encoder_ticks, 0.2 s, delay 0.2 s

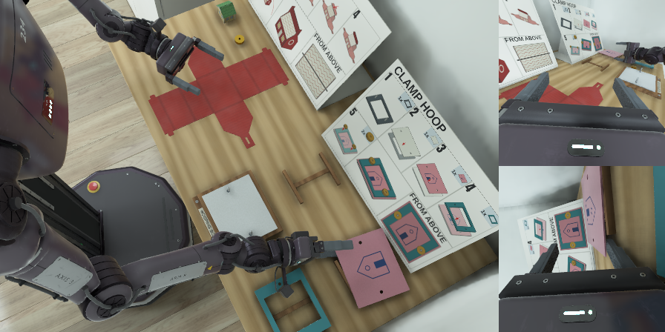R joints 12 17 -33 54 27 9 -55, 649 -268 52, 98 -6 -19, -19 1 -98, 81. L joints -20 56 -42 94 27 35 -138, 399 220 113, 79 -61 -7, -61 -79 3, 110. Torso joints 840. Base. Camera 381 -424 1134, 8 34 -94, 99 -16 2
2189,2245,1678,2662,2351,2152,1418,81,1821,2684,1576,3116,2355,2443,480,110,840,0,0,2048

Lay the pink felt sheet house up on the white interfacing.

2204,2235,1679,2636,2349,2162,1419,82,1822,2684,1576,3117,2355,2442,480,110,840,0,0,2048
